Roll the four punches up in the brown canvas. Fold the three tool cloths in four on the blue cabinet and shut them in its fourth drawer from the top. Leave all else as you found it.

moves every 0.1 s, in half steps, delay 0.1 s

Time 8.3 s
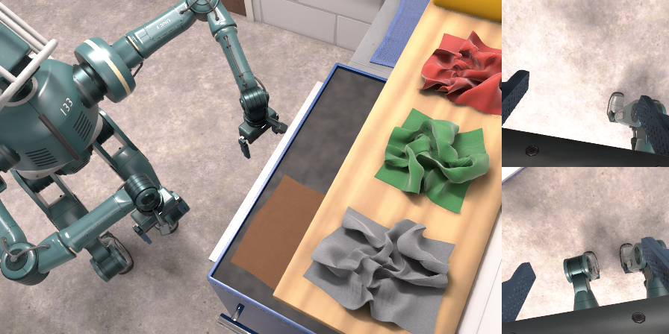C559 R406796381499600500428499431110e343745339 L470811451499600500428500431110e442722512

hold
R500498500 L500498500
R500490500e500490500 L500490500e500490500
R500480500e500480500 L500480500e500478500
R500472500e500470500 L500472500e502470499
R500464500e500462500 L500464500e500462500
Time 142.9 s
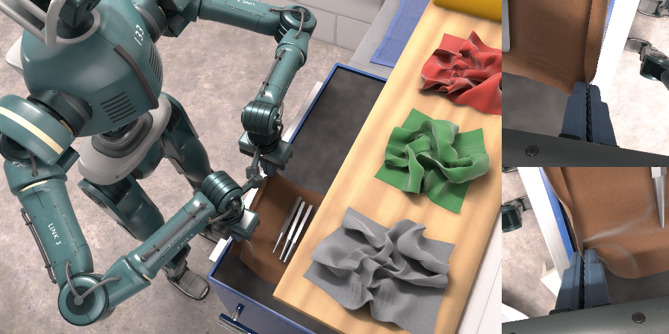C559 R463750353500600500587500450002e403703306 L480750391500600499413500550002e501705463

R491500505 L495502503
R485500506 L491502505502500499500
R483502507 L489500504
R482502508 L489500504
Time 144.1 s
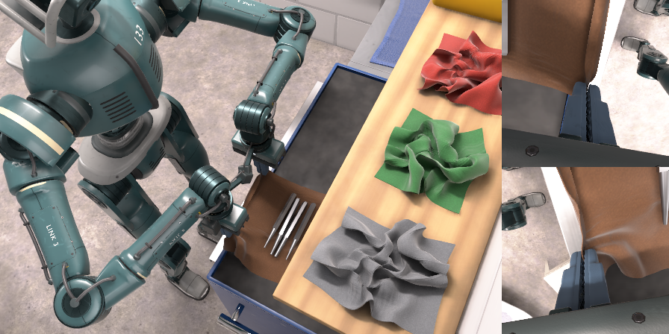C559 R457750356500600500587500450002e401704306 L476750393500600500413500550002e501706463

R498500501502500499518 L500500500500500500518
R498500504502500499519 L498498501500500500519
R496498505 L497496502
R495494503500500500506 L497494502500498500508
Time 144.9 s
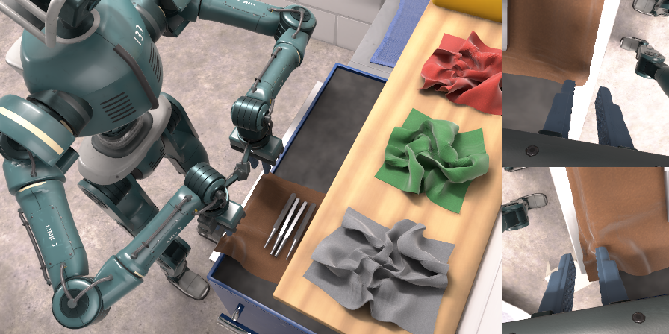C559 R455747357500600500587500450023e400703305 L475747393500600500413500549023e501704463

R500482500 L497484502e508474498
R500486500 L498488501e506480499
R500492500 L500492500
hold
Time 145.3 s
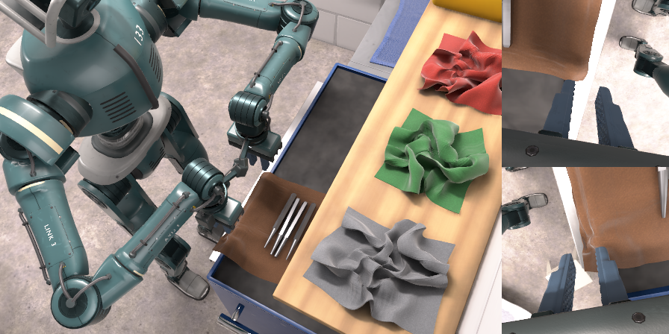C559 R455744357500600500587500450023e401702305 L475744394500600500413500549023e503700462

hold
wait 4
R512498493 L512498489499502498500
R528496484499500498500 L525496476498502497500
R543496475497500495500 L541496463497500495500
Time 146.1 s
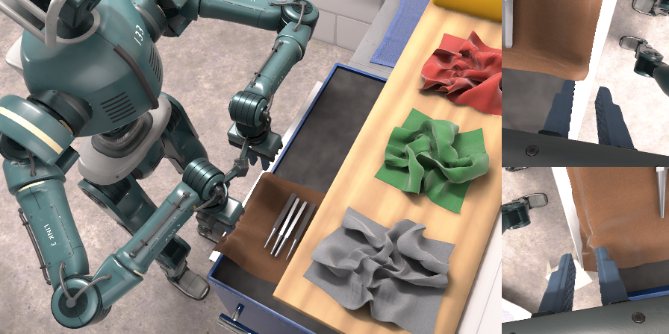C559 R457744356500600500587500450023e402701305 L477744392501600500413501550023e503699461

R555496468496500493500 L551496452496500493500
R560498463494500494500 L556496449496500493500
R560500463494500494500 L558496452496500493500
R561500465495500491500 L559498454495500491500
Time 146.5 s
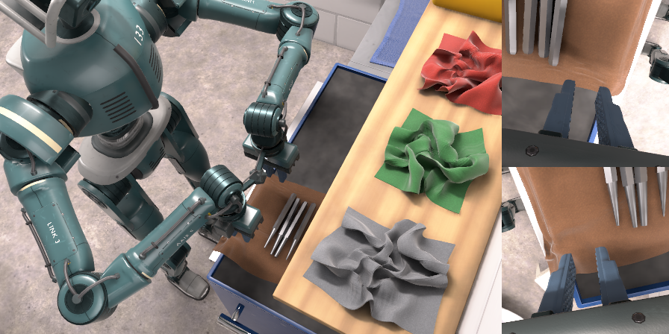C559 R469743348505600497586494450023e406700307 L488743382505600497414506550023e502697455

R562502464495500491500 L557502455492500491500
R562508464495500491500 L558506457492500491500
R565512465494500490500e519492510 L559512459494502490500
R565516465493500488500 L559516459494500490500
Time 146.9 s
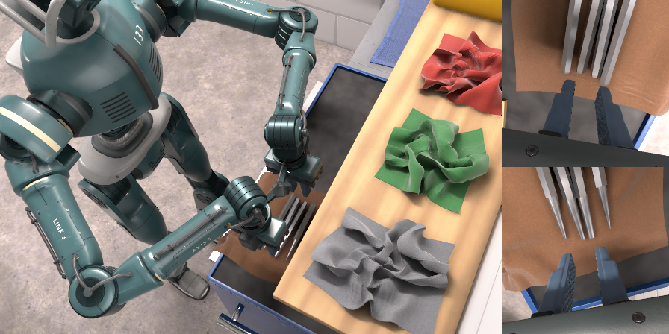C559 R483744341511599493586487450023e411699309 L501744372512599493414514550023e501696450

R563518466494500490500 L558520460494500490500
R551518473495500491500 L547518470495500491500
R537514481496500493500 L532514479496500493500
R517508490 L515508489
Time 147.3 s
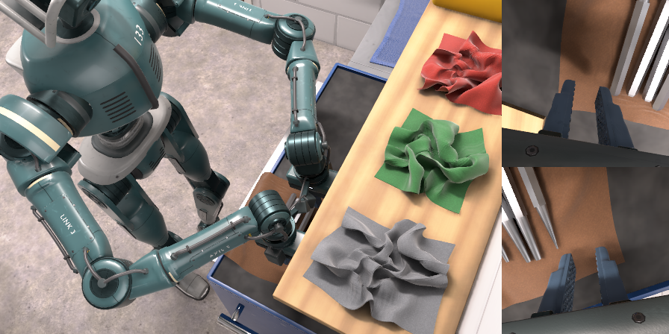C559 R496748334518598489585479451023e416699313 L513748364519598489416521549023e499696445

hold
R500500500
hold
hold
R502504499 L503504501501500502500
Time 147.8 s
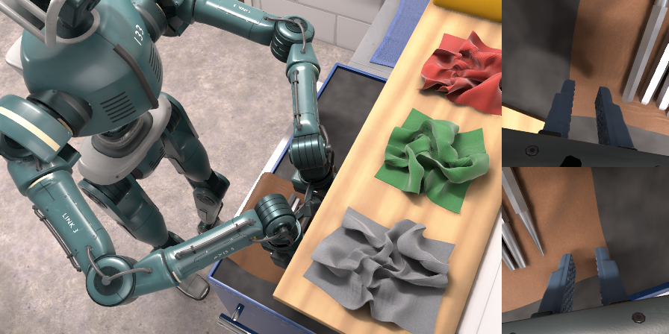C559 R498748333519598489584478451023e416699313 L514748363520597489416523549023e499696445

R502508496502500503500 L504508500502500503500
R506512494503500505500 L504514500504500507500
R508514493506498506500 L505516501505498509500
R508516493506498506500 L507516500505498509500
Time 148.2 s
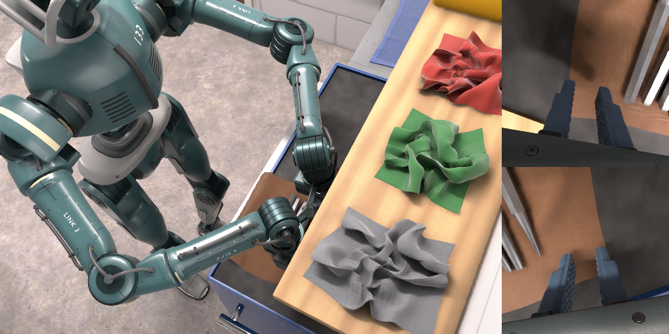C559 R498750332516598490585481451023e418700314 L515751363516598491415518549023e498697443

R508516493504500507500 L507516500504500511500
R506516494508500514500 L507516500508500514500
R504514495510500517500 L506516499509500516500
R502510496509500516500 L504512500508500514500
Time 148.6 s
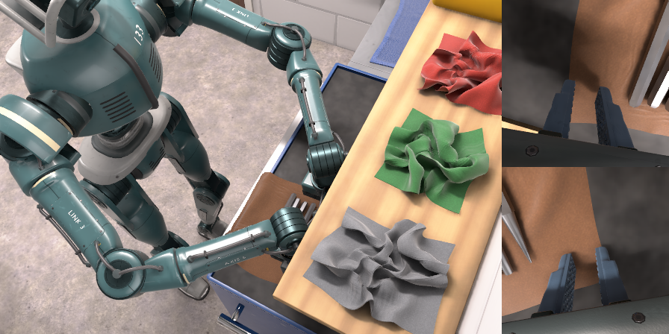C559 R500754331506600497587493450023e422700318 L516755363505600497413506550023e496698438

R502508499507500512500 L503508501506500510500
hold
R500500500501500502500
L500500500500500500500
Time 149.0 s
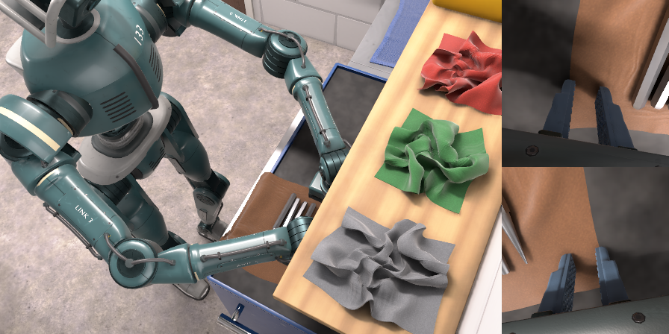C559 R500755330500600500587500450023e425699321 L517756363500600500413500550023e494697435

hold
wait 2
R500504500 L500504500
R500508500 L500508500
R500510500 L500510500
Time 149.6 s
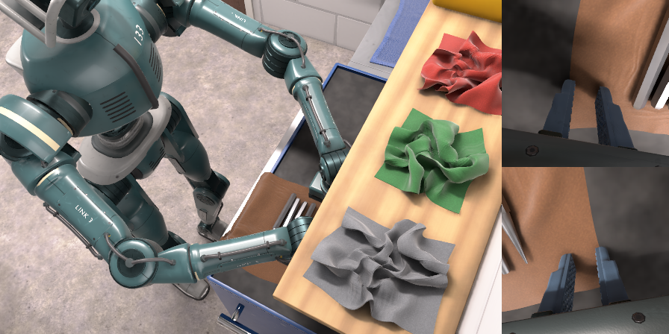C559 R500756330500600500587500450023e425700321 L517757363500600500413500550023e494698435

R500512500 L500510500
L502512499
hold
L500514500
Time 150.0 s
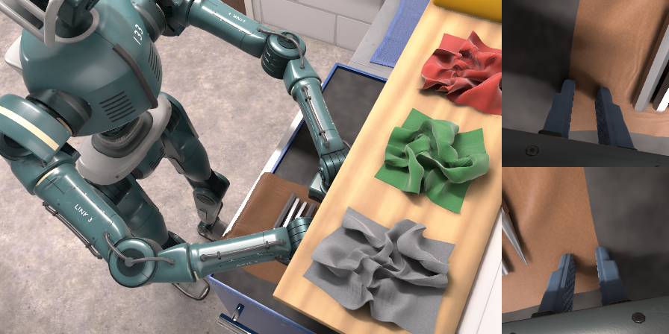C559 R500756330501600500587499450023e425700321 L517757363500600500413500550023e494698435

hold
L502512499
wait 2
R500512500501500502497 L500512500500500500496
hold
R498512501500500500494 L501512502500500500494
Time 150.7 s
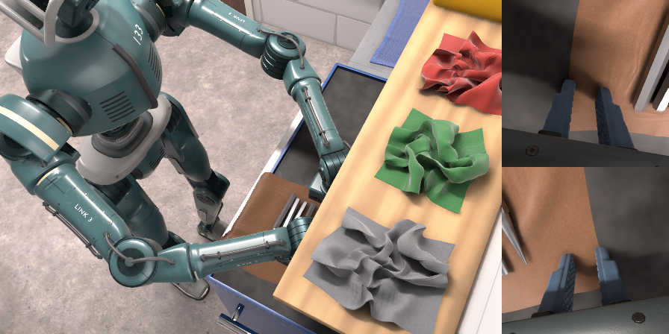C559 R500756330501600500587500450020e425700321 L516757363500600500413500550019e494698435

hold
R496512500 L499512503
hold
R497514499499500503497 L501514502501500502497
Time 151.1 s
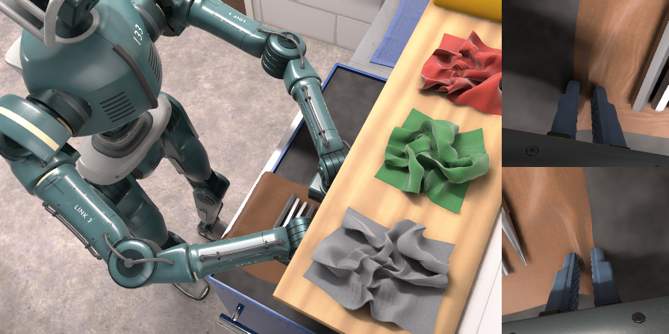C559 R500756331501600500587499451014e424700320 L516757364500600499413501550014e494698436

L499514503
R497512499501500502497 L499512503502500499497
hold
R496514500501502502497 L499514503500498500497
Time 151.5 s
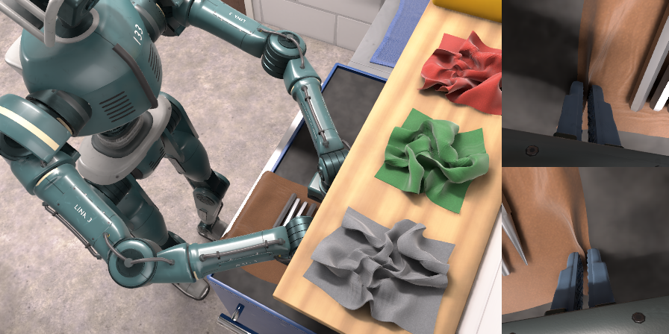C559 R500756331501600500587499451007e424700320 L516757364501600500414501550007e494698436

hold
R497512499499500503500 L499512503501500502500
R496512500
hold
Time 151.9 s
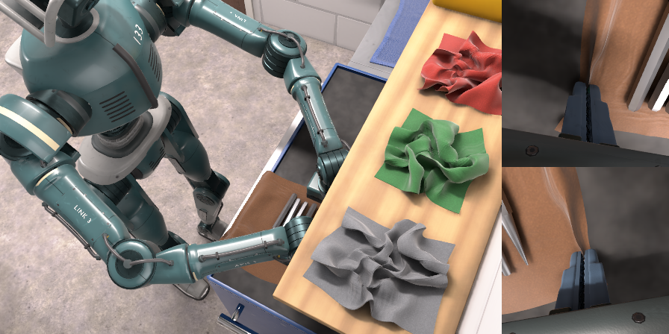C559 R500756331501600500587499450002e424700320 L516757364500600499413501550002e495699436

R496514500
L499512503
hold
L499514503
hold
R497512499
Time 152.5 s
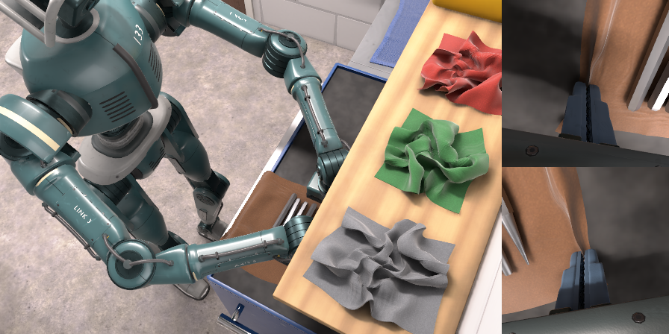C559 R499756331501600500587499450002e424700320 L516757364500600499413501550002e495699436

L499512503
hold
hold
hold
R498514501 L499514503
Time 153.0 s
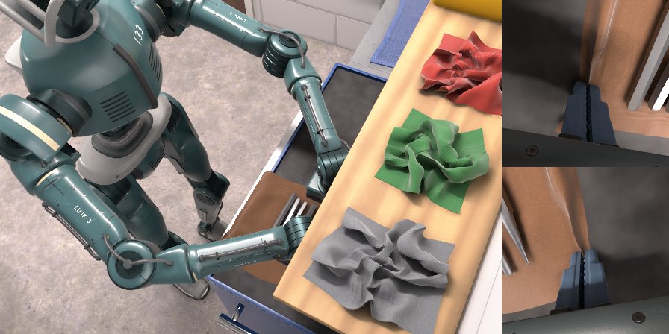C559 R499756331501600500587499450002e424700320 L516757364500600499413501550002e495699436

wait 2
R497512499
hold
L499512503
R497514499
hold
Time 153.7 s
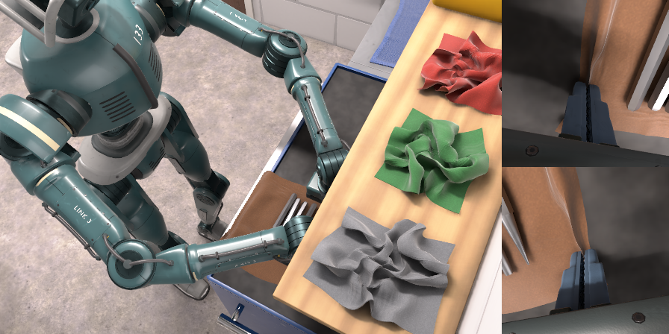C559 R499756331501600500587499450002e424700320 L515757364500600499413501550002e495699436

hold
hold
R497512499 L501514502
hold
hold
R498514501 L499512503
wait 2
L500514500
R497512499
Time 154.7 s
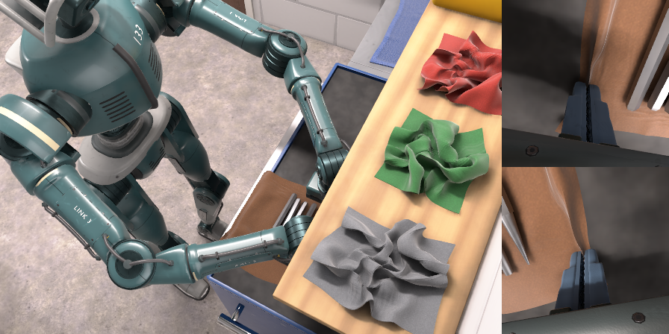C559 R499756331501600500587499450002e424700320 L515757364500600499413501550002e495699436

hold
R498514501 L501512502
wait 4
R497512499
L501514502
hold
R498514501
L501512502
hold
hold
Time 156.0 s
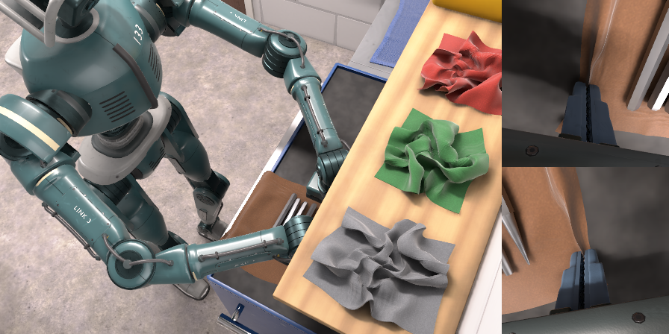C559 R499756331501600500587499450002e424700320 L515757364500600499413501550002e495699436

hold
L501514502
R497512499
hold
L501512502
R498514501
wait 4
R497508499498500497500 L499508503500500496500
R495500503496500493500 L498500501498500492500
R493494504491500489500 L495494503493500488500
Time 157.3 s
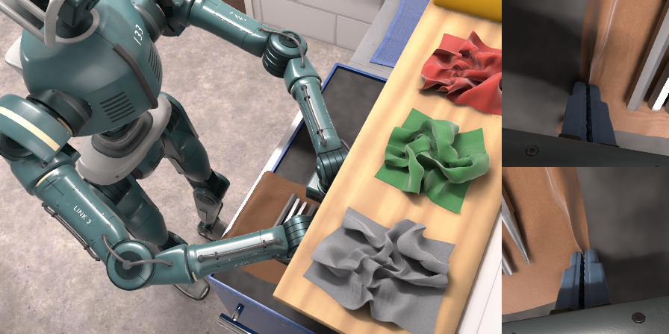C559 R499756331503600499587497450002e422701318 L515757364503600499413503550002e495699438

R491488505489500485500 L493488504490500483500
R490484503490500483500 L494484506490500483500
R493484504490500483500 L493482504491500484500
R493486504491500484500 L493484504491500484500
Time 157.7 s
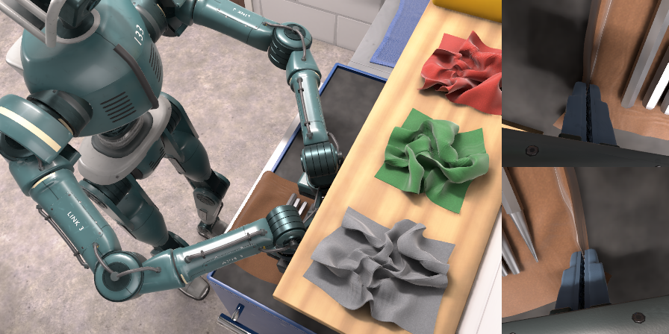C559 R497753332514599491586483451002e416701314 L514754365514599492415517549002e498699445

R491484505492500486500 L491484505491500484500
R490486506492500486500 L490486506492500486500
R490488506492500486500 L490488506492500486500
R490488506492500486500 L490490506494500485500
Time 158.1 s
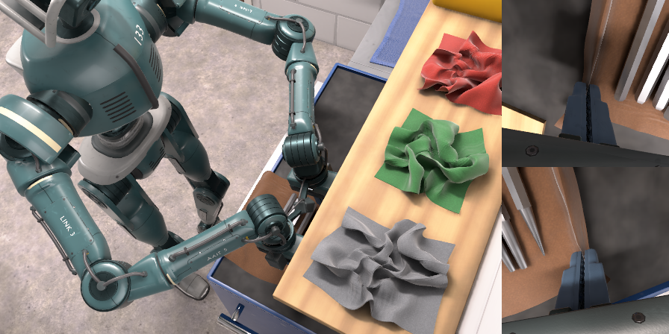C559 R495750334525596485583470452002e411701310 L512751366526595485417530548002e500699450

R488488507492500486500 L489490509494500485500
R486490508492500486500 L486490508492500486500
R486492508492500486500 L486492508493500488500
R486494508492500486500 L486494508493500488500
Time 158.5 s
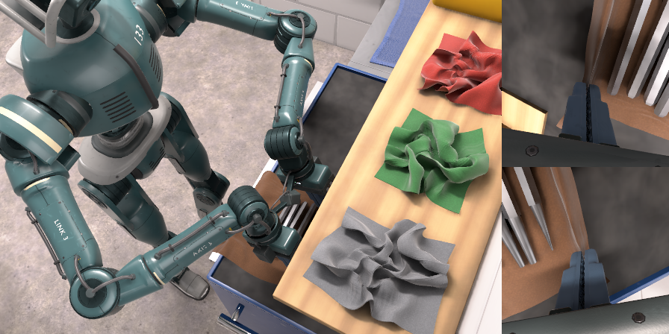C559 R492747335537590479578457455002e407702308 L509748368537591479422543545002e501700454

R486494508493500488500 L486494508492500486500
R484496509493500488500 L486496508492500486500
R484498509492500486500 L484500509493500488500
R486500508492500486500 L484502509493500488500e502498508
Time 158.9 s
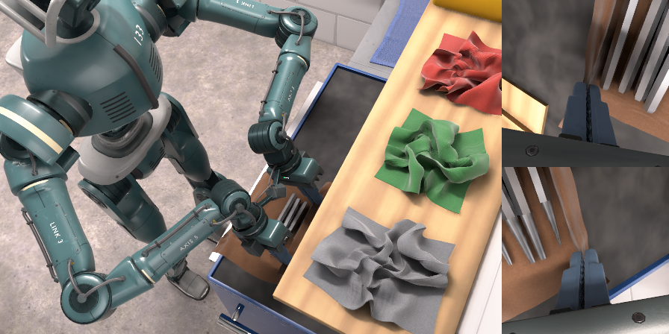C559 R489746337545586474574448457002e403703306 L506747370545585474426552543002e501701456

R486502508491500489500 L486502508492500486500e502498508
R484504509491500489500 L486504508492500486500e500506507
R485504511492500486500 L484506509495500487500e497514506
R486506508492500486500 L486506508495500487500e496516505
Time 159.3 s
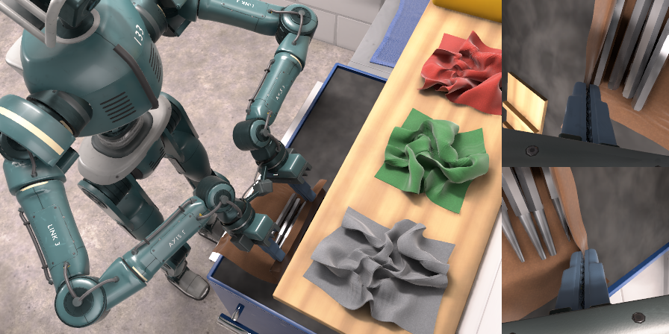C559 R485746339553579469569439461002e399705306 L502748372554579470432562539002e501702458

R488506507492500486500 L488506507492500486500e498510504
R488510507493498488500 L488510507492500486500
R488510507493498488500e487506498 L490510506493500488500
R491508505494500490500 L491510505495500491500
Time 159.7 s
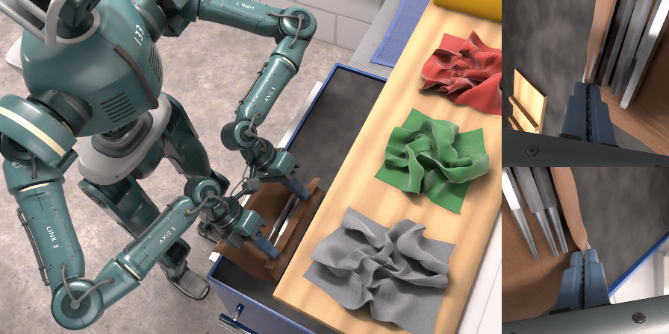C559 R483748341561571465562430465002e396708305 L500749373561571465439570536002e501704459

R496506505496500493500 L493508504496500493500
R497506502498500497500
L499502498499500498500
L500500500
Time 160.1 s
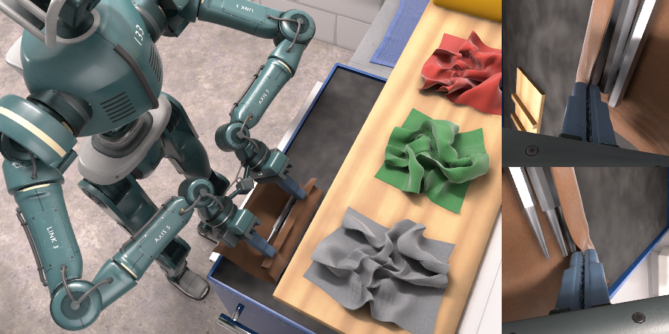C559 R481749341564567463559426467002e395709305 L498750374564568464441574534002e500706459

hold
L500500500
hold
hold
R498498501498500497500 L497498502498500497500
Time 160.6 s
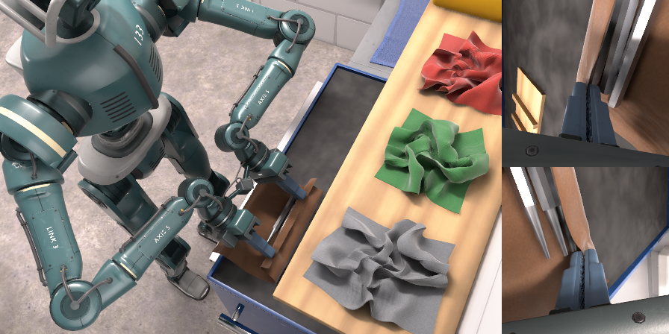C559 R481749341564567463559426467002e395709305 L498751374564567464442574534002e500706459

R496496505495500491500 L493496504496502493500
R492498507495500491500 L491496505495502491500
R492498507496500493500 L492496507495500491500
R495500503497502495500
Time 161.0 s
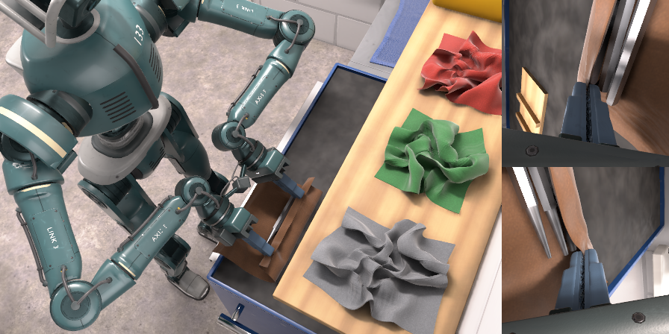C559 R480749342567563461555422469002e394710306 L497750375567563461446578532002e500707459

hold
L500500500
hold
R500498500500498500512 L500500500500500500512
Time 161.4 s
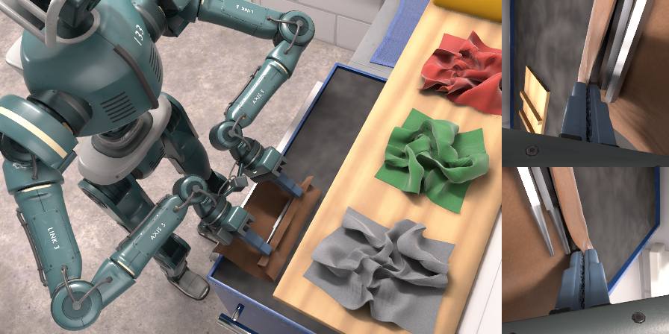C559 R480749343568561460553421469002e394711306 L497750375568562461447579531002e500707459

R498496501 L497496499
R496494500 L496492500
hold
R500498500
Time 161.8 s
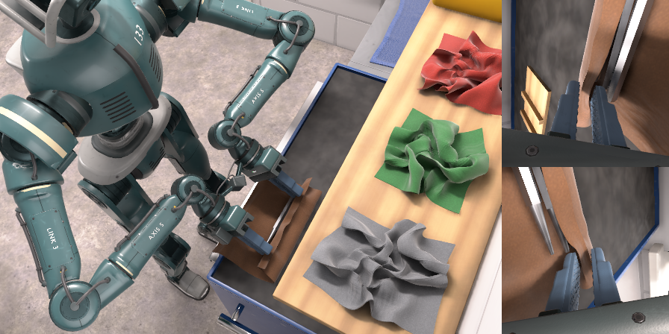C559 R479748343569561461553421470014e394710306 L496749375568562461447579531014e500706459

hold
hold
hold
hold
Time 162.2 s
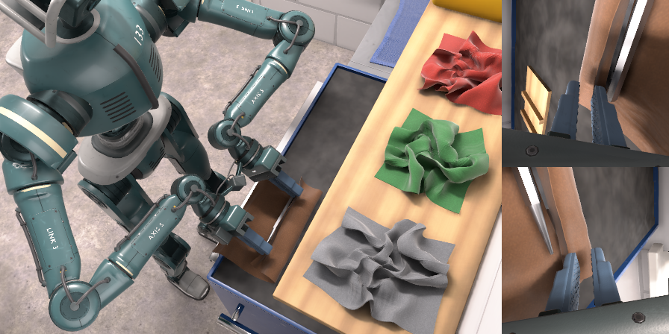C559 R479748343569561461553421470014e394710306 L496749375568562461447579531014e500706459

hold
R495500503503500501500 L495500503499500503500
R490500506504500502500 L490500506
R484500509503500505500 L485500511502500503500
R482500513504500507500 L484500512504500507500
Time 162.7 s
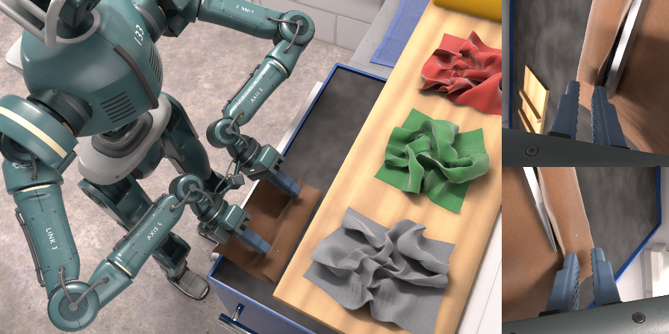C559 R477748344567564462555423468014e393710305 L493749377566564461445577532014e500707460

R484498512505500509500 L484498509505500509500
R488496507506500510500 L488498507506500510500
R491494505508500514500 L489496504508500514500
R491492505510500517500 L491492505510500517500
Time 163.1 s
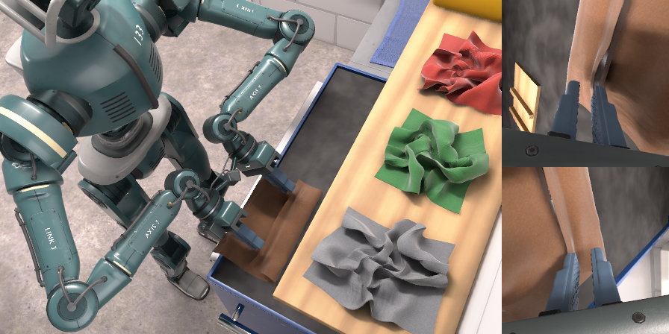C559 R474747346562571465561429465014e394709305 L491748378561570464439571535014e500706460

R491490505511500519500 L491488505510500517500
R493486504511500519500 L491486505511500519500
R493482504511500519500 L493482504511500519500
R493480504511500519500 L495480503511500519500
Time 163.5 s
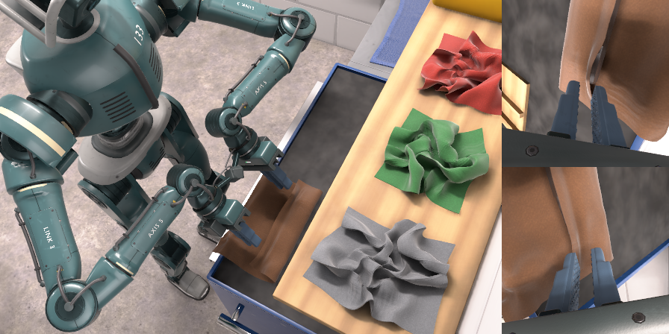C559 R473744347551581472571442459014e396705304 L489745379550581470430558541014e501704460

R497484502509500516500 L495482503509500516500
R498488501506500510500 L497486502506500510500
hold
R500498500 L500498500
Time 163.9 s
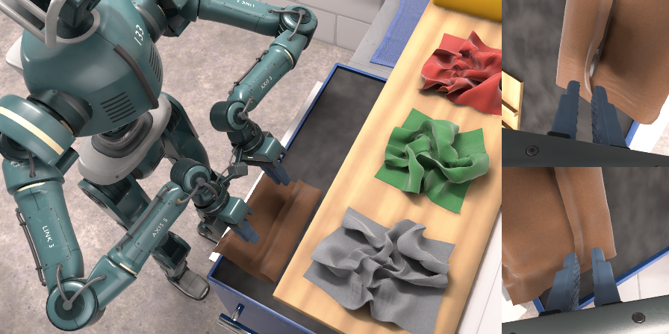C559 R472741347544587476575450457014e398703304 L489742380543586474425550543014e502702459

hold
hold
R496498493502502503500 L502504492503498505500
R489498485505504504500 L505506485507498512496
R484498477506506506500 L509510476511500519500
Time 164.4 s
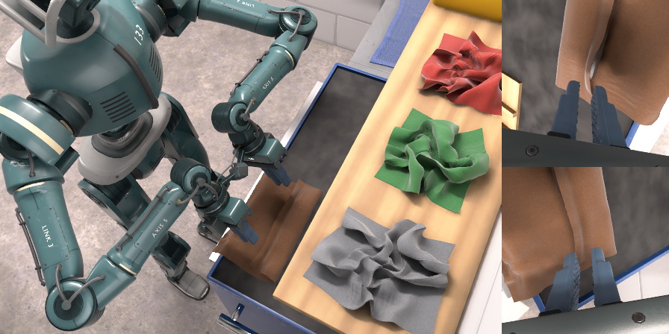C559 R471741346542588476575452455014e397703304 L489742378540589477423546544013e501702457

R480498470508508509500 L511512471513500522496
R478496466509508508500 L511514468514500524500
R477496465509508508508 L511516468514500524500
R476496463509508511500 L511518471513500522500
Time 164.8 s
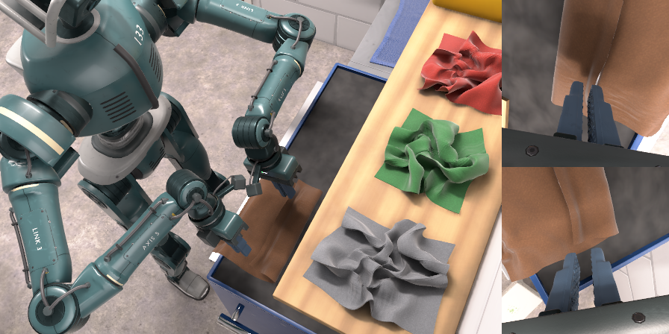C559 R466740339534592480575460448019e390700301 L492746371523597487416526548007e499702450

R476496463509508511515 L511518471511500523493
R477496460510510510500e468480489 L511518471511500523500
R477498460510510510509 L512520472512500521500
R483498466508508509500 L510516478509500516500
